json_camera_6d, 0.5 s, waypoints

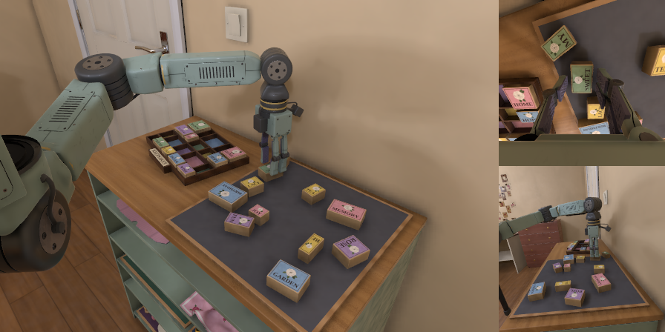R 57 -11 844, 0 85 53, 52 45 -72, 49. Base. Camera 494, 0 -84 -53
{"arm": {"position": [0.057, -0.011, 0.844], "rotation": [0.855, -0.276, 0.440, 0.519, 0.455, -0.724], "gripper": 0.049}, "base": [0.000, 0.000, 0.000]}

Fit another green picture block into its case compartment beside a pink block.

{"arm": {"position": [0.056, -0.005, 0.849], "rotation": [0.855, -0.277, 0.439, 0.519, 0.454, -0.724], "gripper": 0.027}, "base": [0.000, 0.000, 0.000]}
